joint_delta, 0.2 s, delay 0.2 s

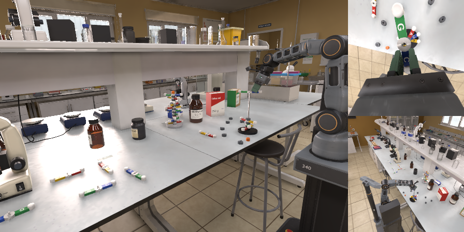R joints 106 0 104 18 57 -45, -10 -431 1182, 16 -39 -91, -93 -38 0, 17. Torso joints 521. Base. Camera 1146 226 1369, -59 -76 -26, -78 62 -5

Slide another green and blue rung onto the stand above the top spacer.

R500503514504484493483 B500500500
